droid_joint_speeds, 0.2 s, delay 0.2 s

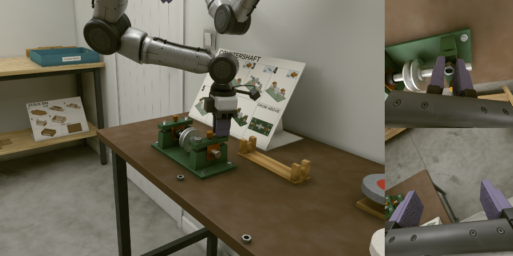R joints 35 1 8 94 48 -108 127, 593 -163 454, 25 72 -64, 94 -34 -1, 94. L joints 38 1 -137 110 24 -80 -154, 26 5 106, 0 0 -100, -92 39 0, 16. Torso joints 753. Base. Camera -651 594 437, 76 -55 -34, -58 -81 2

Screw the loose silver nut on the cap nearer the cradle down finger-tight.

[0.00, 0.00, 0.00, 0.00, 0.00, 0.00, 0.00, 0.00, 0.00, 0.00, 0.00, 0.00, 0.00, 0.00, 0.00, 0.66, 0.000, 0.000, 0.000, 0.00]
